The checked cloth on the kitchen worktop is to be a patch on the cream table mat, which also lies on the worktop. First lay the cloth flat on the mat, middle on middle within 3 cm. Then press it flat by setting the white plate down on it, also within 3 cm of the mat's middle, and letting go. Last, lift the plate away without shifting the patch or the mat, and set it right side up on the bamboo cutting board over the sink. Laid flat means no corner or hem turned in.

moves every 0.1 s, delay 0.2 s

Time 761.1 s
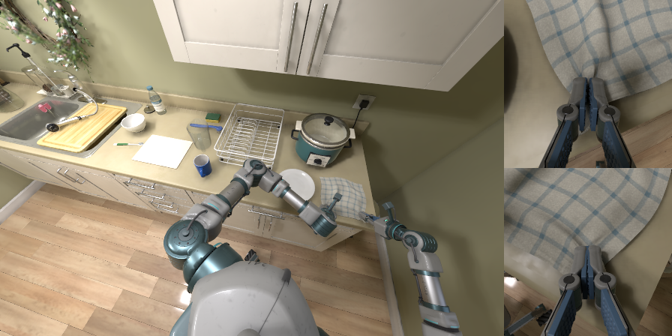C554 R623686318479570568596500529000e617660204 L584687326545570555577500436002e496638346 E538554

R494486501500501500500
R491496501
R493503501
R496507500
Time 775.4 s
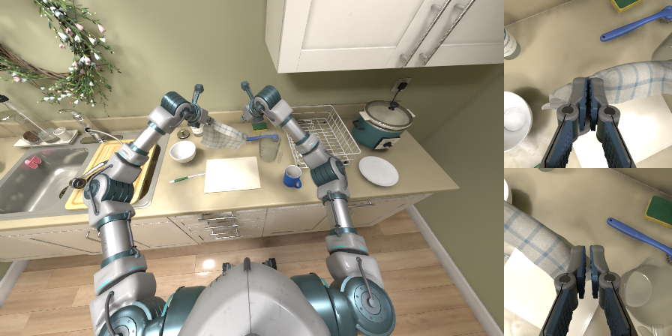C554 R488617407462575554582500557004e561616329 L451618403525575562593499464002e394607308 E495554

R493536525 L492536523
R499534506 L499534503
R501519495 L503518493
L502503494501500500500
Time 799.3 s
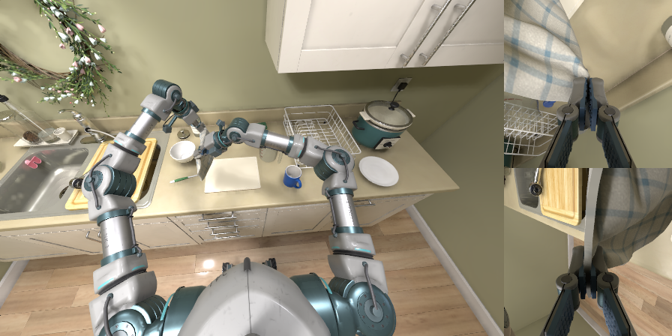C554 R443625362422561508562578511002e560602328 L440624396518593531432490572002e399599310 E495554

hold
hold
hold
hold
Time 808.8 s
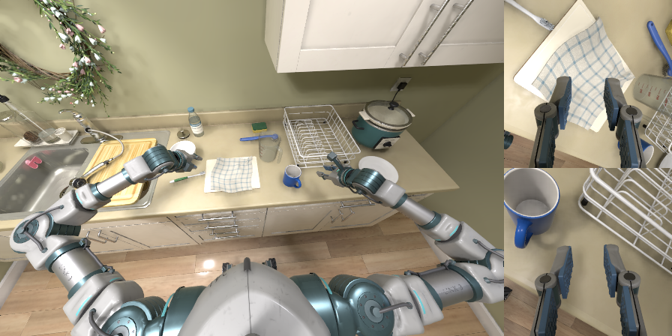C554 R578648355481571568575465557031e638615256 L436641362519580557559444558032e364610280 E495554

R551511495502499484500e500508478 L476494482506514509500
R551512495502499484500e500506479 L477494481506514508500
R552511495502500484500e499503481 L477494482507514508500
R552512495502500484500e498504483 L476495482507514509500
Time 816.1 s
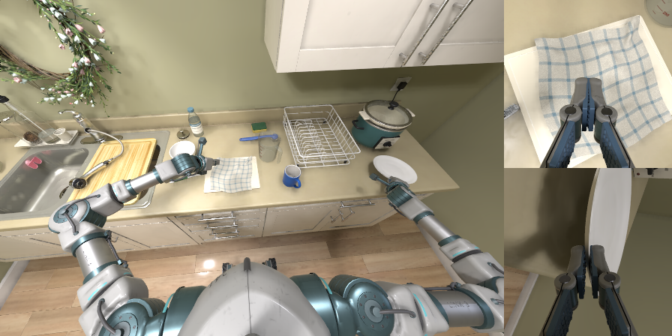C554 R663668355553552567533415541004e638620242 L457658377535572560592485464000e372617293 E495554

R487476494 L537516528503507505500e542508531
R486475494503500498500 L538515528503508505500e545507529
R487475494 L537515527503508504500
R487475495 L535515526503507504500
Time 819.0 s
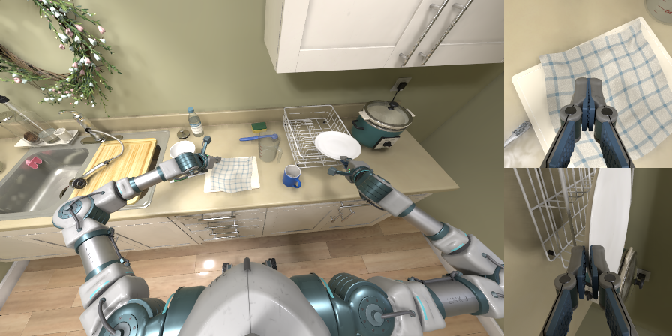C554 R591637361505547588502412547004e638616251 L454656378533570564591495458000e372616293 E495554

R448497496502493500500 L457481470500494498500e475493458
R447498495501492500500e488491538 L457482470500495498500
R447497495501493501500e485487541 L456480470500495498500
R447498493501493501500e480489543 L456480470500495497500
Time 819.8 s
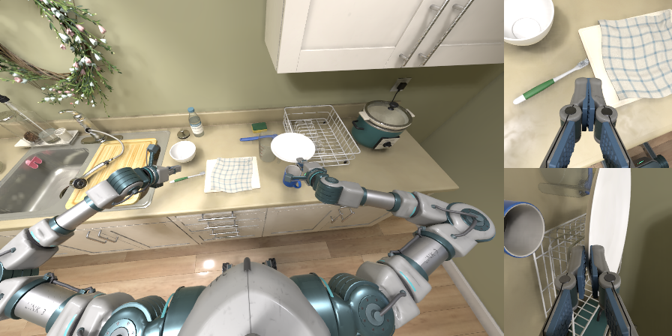C554 R545637360486547587492412547004e627607286 L417640353527567569596489473000e353612253 E495554

R449498494501492500500e464493538 L488493491500499500500
R450499494501493501500e462492535 L497497497500499500500
R450498494501493501500
R450499493501493501500
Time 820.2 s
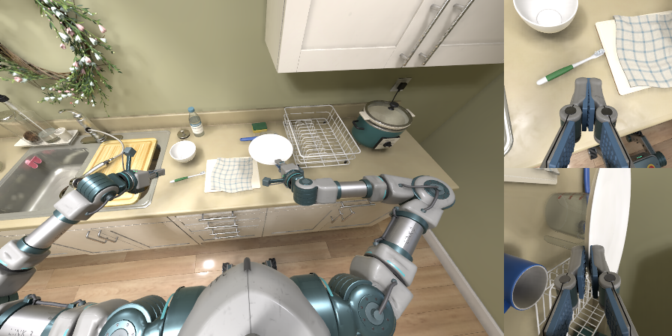C554 R522637358477547585486412545004e613604305 L407636347526567570596487477000e351613241 E495554

R450500493502493501500
R451505494501493501500e457501523
R456516496500493501500
R464527499500494500500
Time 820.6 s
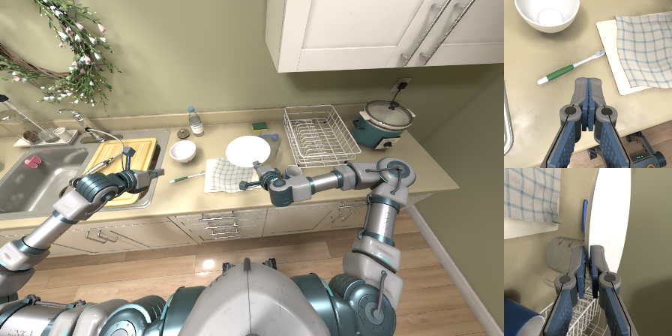C554 R499638356469547582482412544004e595602318 L407636346525567570597487477000e352613241 E495554

R477538502499497500500
R489545504499499500500
R496549505499500499500e488530504
R499548505498500499500e491526502
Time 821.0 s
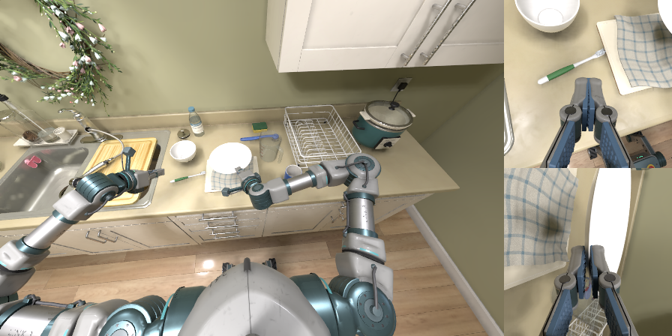C554 R483650356463549579478413544004e581608326 L407636346525567570597487477000e352613241 E495554

R501540504e493523500
R501533502499500500500e487500503
R502522501499500499500e486487504
R502514501498500499500e493494502
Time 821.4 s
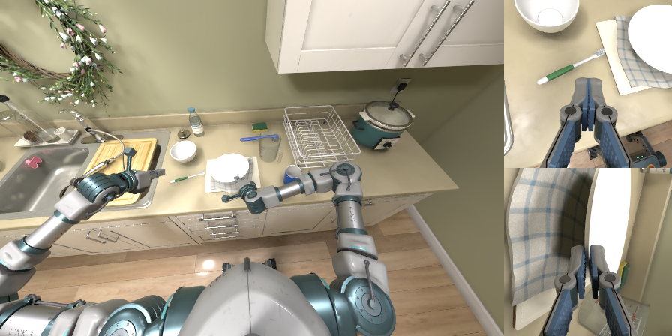C554 R480671359464552577477415547004e576621327 L407636347525567570597487477000e352613241 E495554

R502511500498500499500e496505500
R502511499498500499500e497508500
R502512498498500499500e496505501
R502511499498500499500e496504501
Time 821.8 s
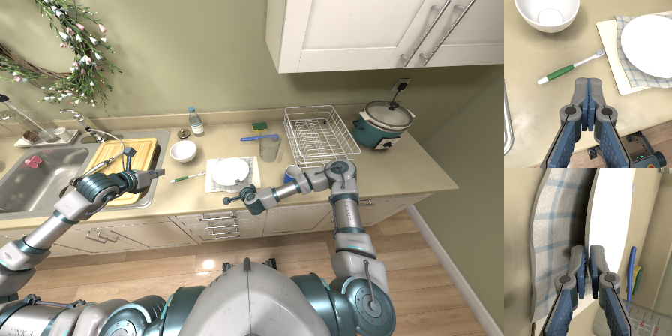C554 R480680360464555575476417550004e572618328 L407636347525567570597487477000e352613241 E495554

R501506500498500499500e498504500
R501501499e498501500
hold
hold
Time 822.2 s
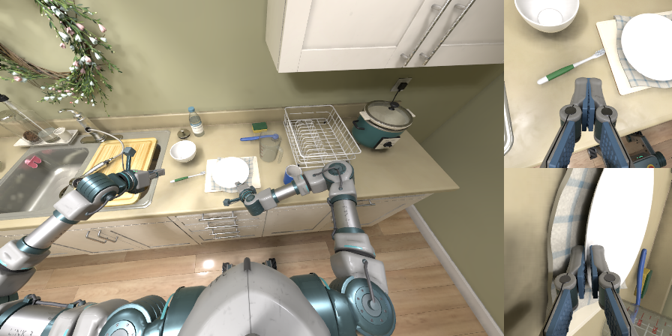C554 R480684360465558573475419552004e572620328 L407636347525567570597487477000e352613241 E495554

hold
hold
L502498499
L503497499
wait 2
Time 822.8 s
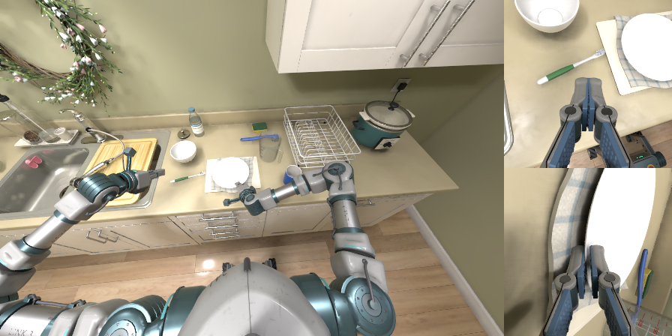C554 R480685360465558573475419553004e571620328 L407636347525567570597487477000e352613241 E495554

hold
R501498499499501499521
R501497499
R501495499500500500500
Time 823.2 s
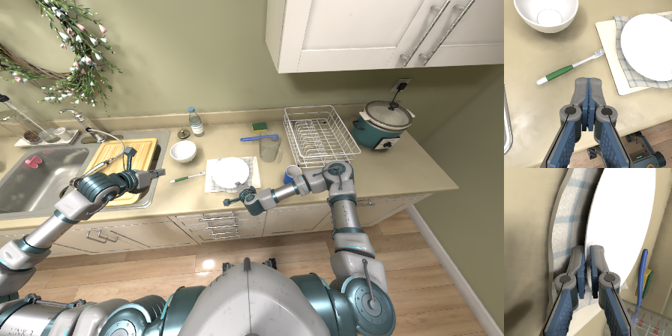C554 R480685360465559573475419553004e572620328 L407636347525567570597487477000e352613242 E495554

R502497498
R502496499
R502495498
R503494495
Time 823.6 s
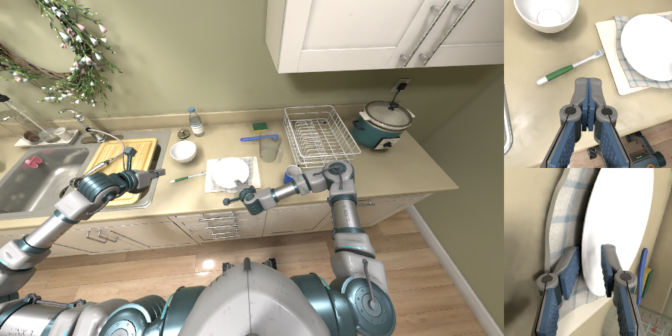C554 R480683360466559573475419553026e572619328 L407636347525567570597487477000e352613242 E495554

R505493492
R507491488
R508490485
R508491484
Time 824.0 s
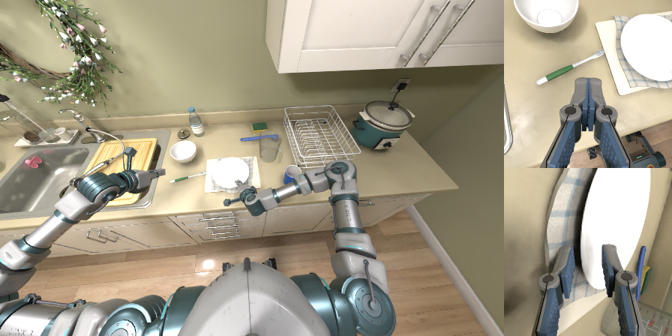C554 R482681357466559573475419553027e573618328 L407636347525567570597487477000e352613242 E495554

R508492485
R505494491
hold
hold
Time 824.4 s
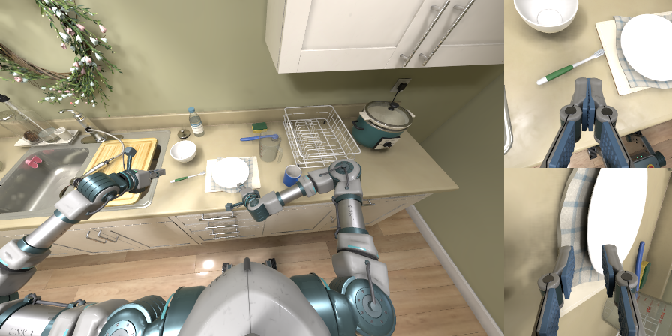C554 R484678351466559573475419553027e575617328 L407636347525567570597487477000e352613242 E495554

hold
hold
R502499499
R503499498
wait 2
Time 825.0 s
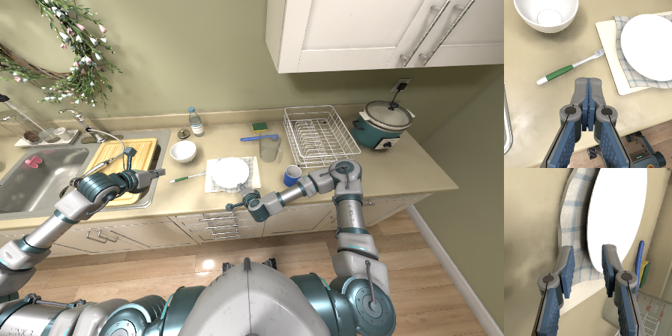C554 R485678351466559573475419553027e576617328 L407636347525567570597487477000e352613242 E495554

hold
R495504505
R489509510
R489508510
R493505509e492501502
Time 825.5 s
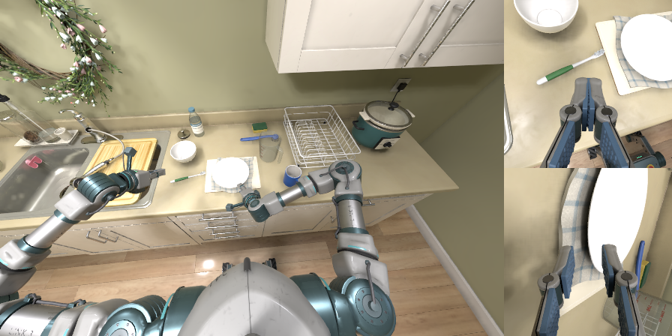C554 R484679352466559573475419553027e575617328 L407636347525567570597487477000e352613242 E495554

R495502508
R496501507
R497502508
R497502508
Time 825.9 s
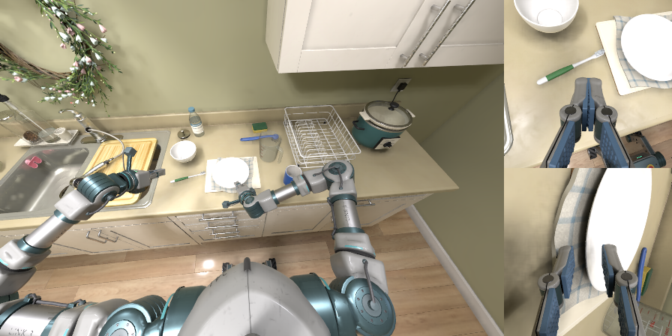C554 R480682357466559573475419553027e571619328 L407636347525567570597487477000e352613242 E495554

hold
hold
hold
hold
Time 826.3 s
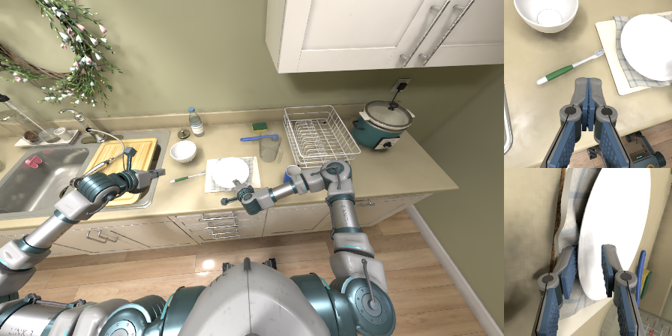C554 R478683360466559573475419553026e570619329 L407636347525567570597487477000e352613242 E495554

R501501499500500501473
R501502499
R502503498
hold
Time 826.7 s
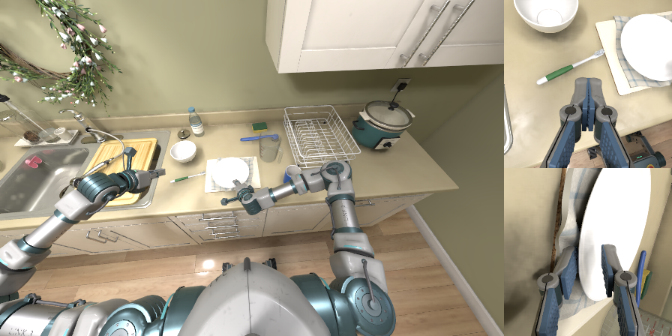C554 R478683360465559573475419553026e570620329 L407636347525567570597487477000e352613242 E495554

R501499498
R501499498
R501499499
hold
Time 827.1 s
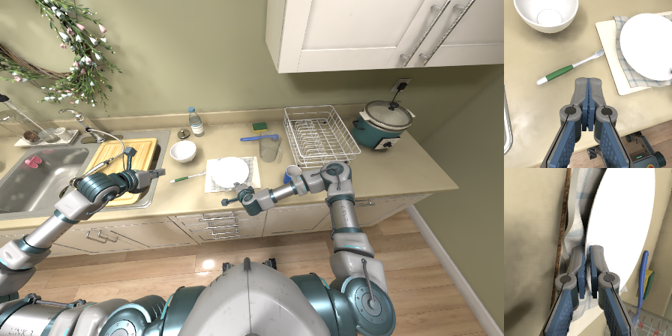C554 R478684359465559573476419554003e570621328 L407636347525567570597487477000e352613242 E495554

R501497499501500499500
R501489499502500500500
R501480499504500501500
R501475499505500502500
R501472498504500503500e503486500
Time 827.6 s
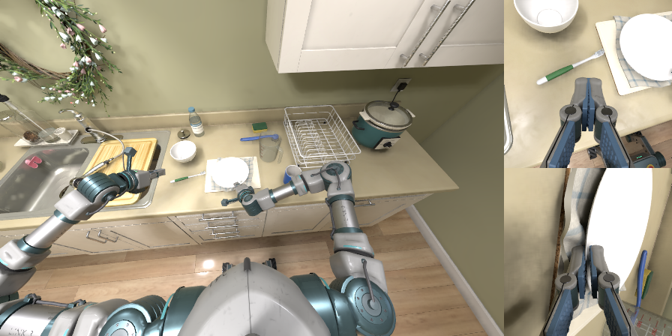C554 R478683359465558574476419553003e570620328 L407636347525567570597487477000e352613241 E495554

R502467498505500503500e504481500
R503462496505500502500
R504456494504500502500
R504451494505500502500
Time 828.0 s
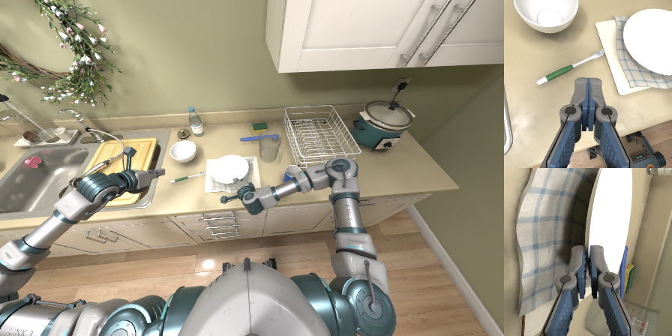C554 R479671359464553577478415548003e572613328 L407635346525567570597487477000e352613241 E495554

R504458494505500502500
R503468495e503483497
R501482497e501491499
R501493499502500501500e499498500
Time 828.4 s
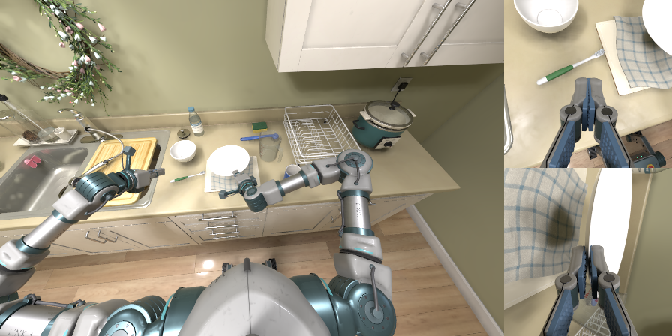C554 R480652356463549579479413544003e575603326 L407635346525567570597487477000e352612241 E495554

hold
hold
R501497499502500501500
B500504500
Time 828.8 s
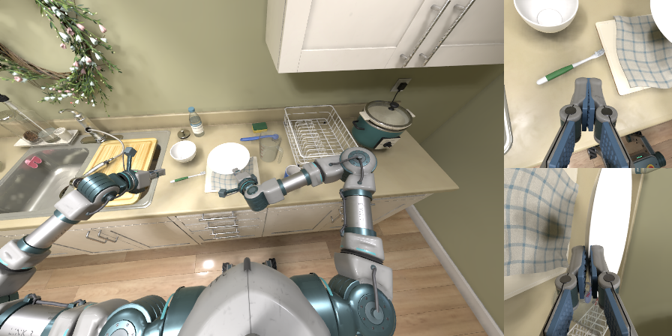C554 R480649356463548580479412543003e576601326 L407636347525567570597487477000e352613241 E495554

B500510500
B501518500
B501526500
B501534500
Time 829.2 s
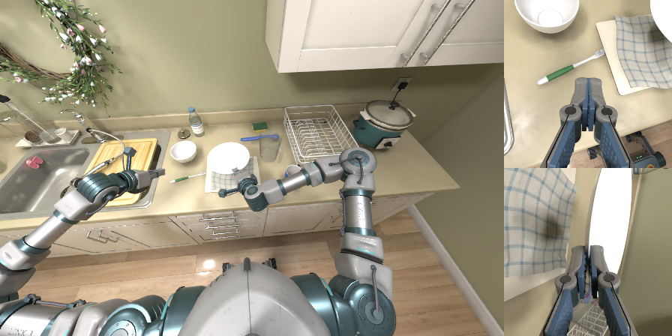C554 R479649356462547580480412542003e573601326 L407635346525567570597487477000e350613241 E495554

B500540500
B500545500
B501550500
B501556500
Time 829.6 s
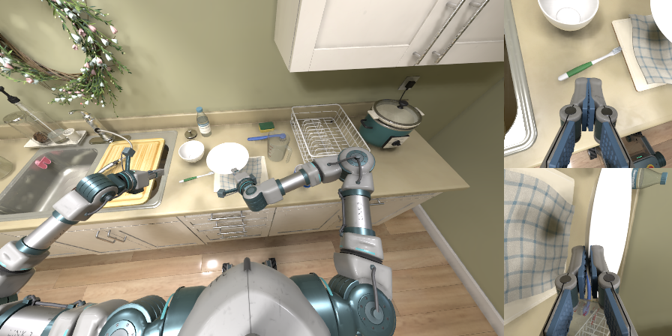C554 R478649356462547580480412543003e571601326 L405635346525567570597487478000e349613240 E495554

B501560500
B501563500
B501566500
B501568500
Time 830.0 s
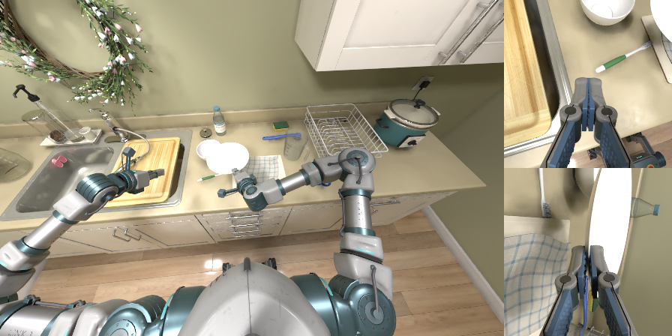C554 R478649356462547580480412542003e573601326 L406636346525567570597487477000e350613241 E495554

B501570500
B501570500
B501570500
B501569501
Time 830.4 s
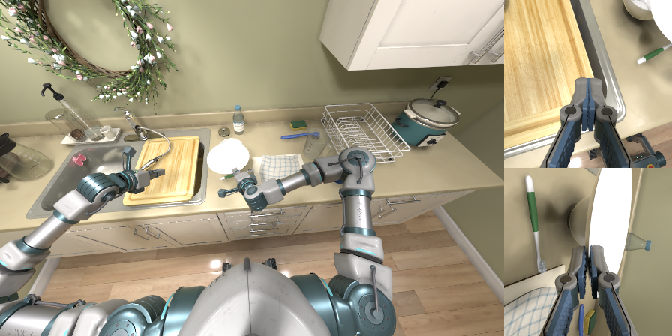C554 R479649356462547580480412542003e574601326 L407636347525567570597487477000e351613241 E495554

B501568501
B501565500
B501560500
B501556500
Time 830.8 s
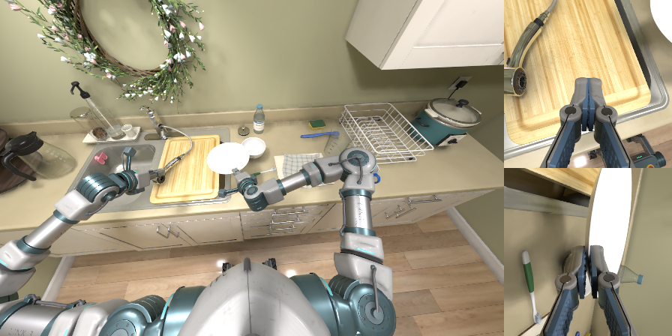C554 R480649356463547580480412542003e575601326 L407636347525567570597487477000e352613241 E495554

B501552500
B501546500
B501540500
B501534500
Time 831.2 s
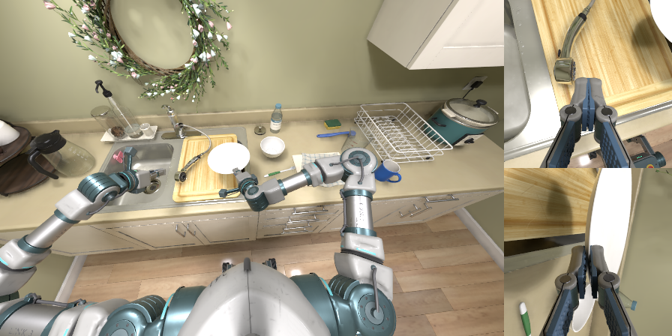C554 R481649356463547580480412542003e578601326 L408636347526567570596487477000e354613242 E495554

B500527500
B500520500
B500513500
hold
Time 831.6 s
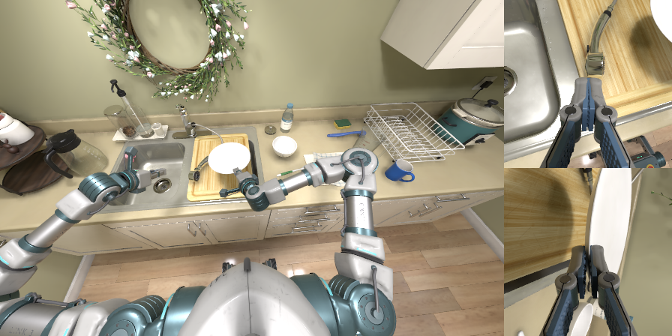C554 R482649356463547580480412542003e579601326 L409636347526567570596487477000e354612242 E495554

hold
hold
hold
hold
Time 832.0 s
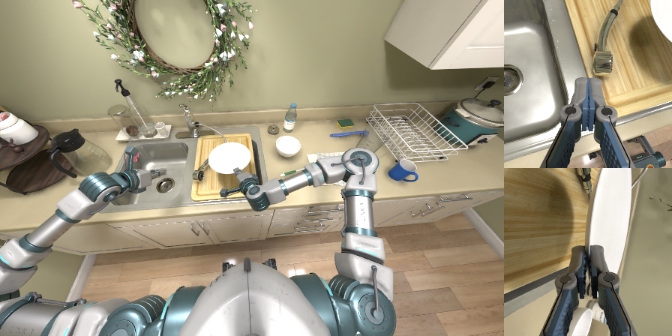C554 R482649356463547580480412542003e580601326 L410636347526567570596487477000e355612243 E495554

hold
R496511499500500500500 L498499498 B500500500
R496526499499500499500
R496537500498500499500
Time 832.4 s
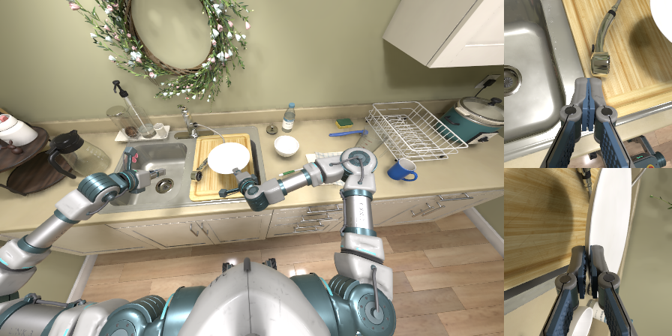C554 R480649356462547580480412542003e575601326 L407635347525567570597487477000e352613241 E495554

R496541500498500499500e488524505
R497536499498500499500
R498528498
R500518498499500500500
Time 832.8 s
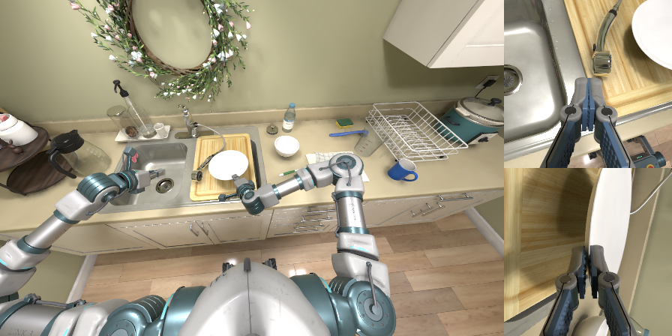C554 R478665357464551578478414546003e572610328 L407636346525567570597487477000e352613241 E495554

R501512498498500499500
R501510499498500499500
R501510499499500500500
R501512499498500499500
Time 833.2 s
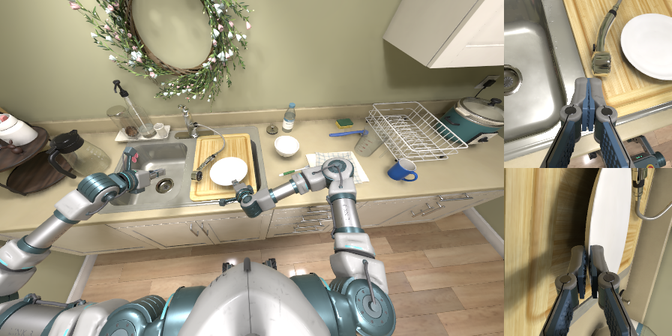C554 R477675357465555576476416549003e569616329 L408636346525567570597487477000e352613241 E495554

R501511499497500499500
R501506499498500499500
hold
hold
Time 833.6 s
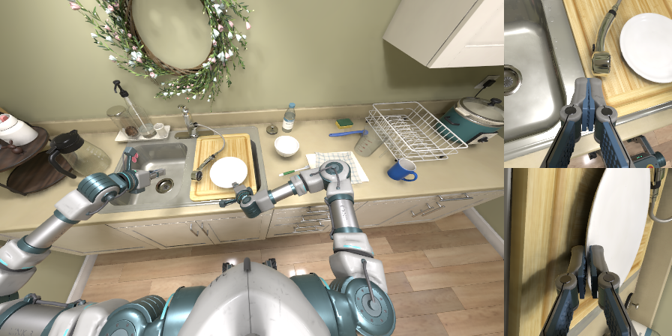C554 R477681357465557574476418552003e569619329 L408636347525567570597487477000e352613242 E495554

hold
R501499500499500499521
R501498500
R501496499
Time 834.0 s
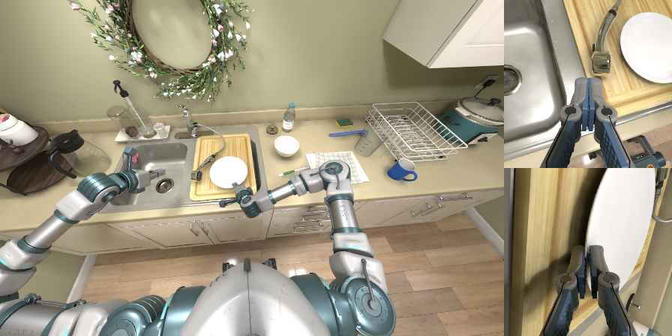C554 R477681357465558574476418552003e569620329 L408636347525567570597487477000e352613242 E495554

R502497498499500499500
R502496498
R503494497
R505493492e500494500
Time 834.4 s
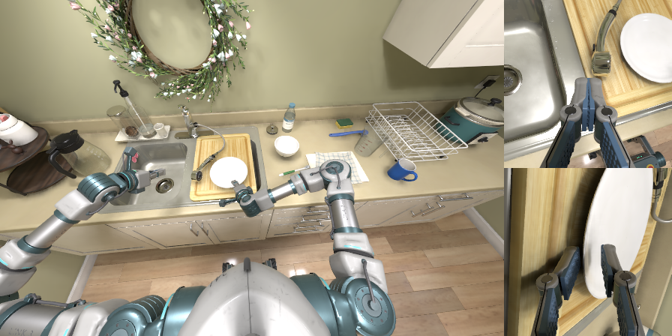C554 R477680357466559573475419553026e569619329 L408636347525567570597487477000e352613242 E495554

R507491486
R508489483
R509487483
R509483484
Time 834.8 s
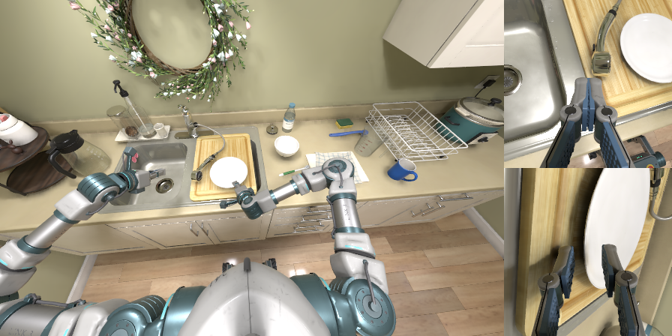C554 R479677353466559573475419553027e570616329 L408636347525567570597487477000e352613242 E495554

R508478486
R506474488
R505474490e502482499
R503484494e500487499
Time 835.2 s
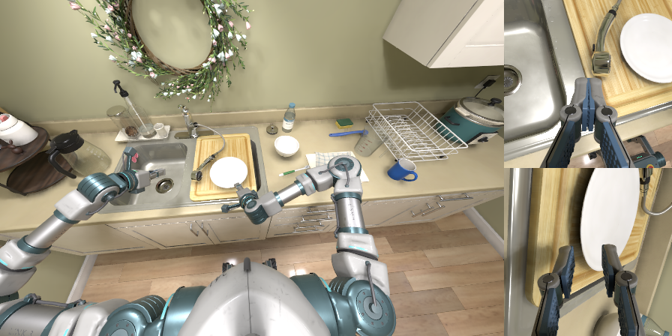C554 R482669346466559573475419553027e573612328 L408636347525567570597487477000e352613242 E495554

hold
R501499500
hold
R502497499500501501540 L501498499500500500540
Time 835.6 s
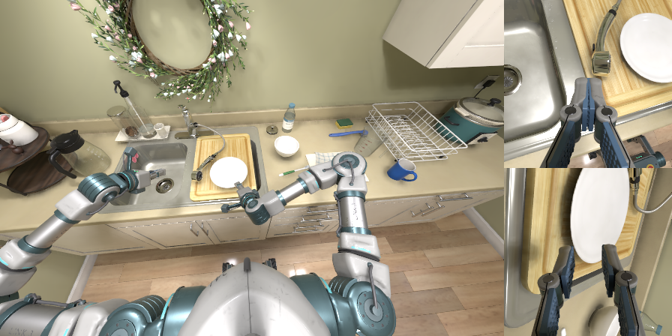C554 R483664344466559573475419553027e574608328 L408636347525567570597487477000e352613242 E495554

R503490496498503502540 L501498499500500500540
R503482494496504503540 L502498499500500500540
R504474492493506505537 L502498499500500500540
R505469491491508507500 L501498499500500500540
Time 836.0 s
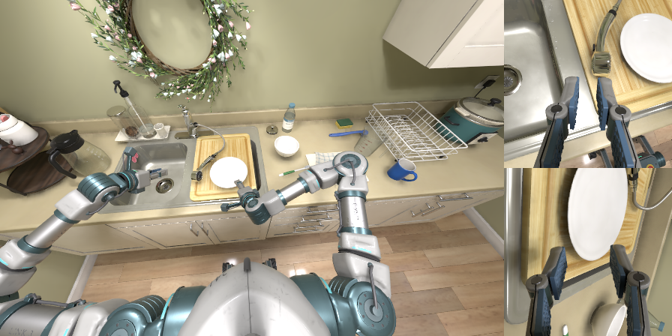C554 R483661344467560573478420556052e574607328 L407636347525567570597487477027e352613242 E495554

R505466491491508507500 L501498499500500500524
R505468491492508506500e505483496
R505474492494507505500e502484496
R504481494495505504500
